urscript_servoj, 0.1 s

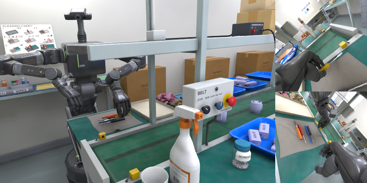R joints 90 64 -99 119 64 -46 30, 455 -202 102, 0 0 -100, 82 57 0, 40, tips 15 20 124, 21 74 125, 4 74 125, -12 75 122, -28 77 109. L joints 84 14 -97 79 38 -63 77, 613 -6 69, 12 -1 -99, -99 8 -12, 11, tips 16 -32 125, 21 -59 125, 4 -57 125, -12 -55 121, -28 -54 109. Torso joints 247. Base. Camera 1483 -398 461, -83 48 -27, 51 86 -5
servoj([1.5689, 1.1161, -1.7286, 2.0791, 1.1139, -0.7957, 0.5181]) # right
rq_move(150) # right
set_thumb([0.015, 0.020, 0.124]) # right
set_index([0.021, 0.074, 0.125]) # right
set_middle([0.004, 0.074, 0.125]) # right
set_ring([-0.012, 0.075, 0.122]) # right
set_little([-0.028, 0.077, 0.109]) # right
servoj([1.4703, 0.2465, -1.6952, 1.3854, 0.6615, -1.0966, 1.3523]) # left
rq_move(225) # left
set_thumb([0.016, -0.032, 0.125]) # left
set_index([0.021, -0.059, 0.125]) # left
set_middle([0.004, -0.057, 0.125]) # left
set_ring([-0.012, -0.055, 0.121]) # left
set_little([-0.028, -0.054, 0.109]) # left
set_torso([0.247])
set_base([0.000, 0.000, 0.0000])

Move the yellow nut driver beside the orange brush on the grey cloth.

servoj([1.5698, 1.1176, -1.7284, 2.0793, 1.1152, -0.7958, 0.5163]) # right
rq_move(148) # right
set_thumb([0.015, 0.019, 0.124]) # right
servoj([1.4806, 0.3537, -1.7273, 1.6097, 0.5960, -1.1438, 1.4349]) # left
rq_move(255) # left
set_thumb([0.017, -0.051, 0.119]) # left
set_index([0.020, -0.050, 0.122]) # left
set_middle([0.004, -0.053, 0.123]) # left
set_ring([-0.012, -0.053, 0.121]) # left
set_little([-0.028, -0.055, 0.110]) # left
set_base([0.000, 0.000, 0.0001])
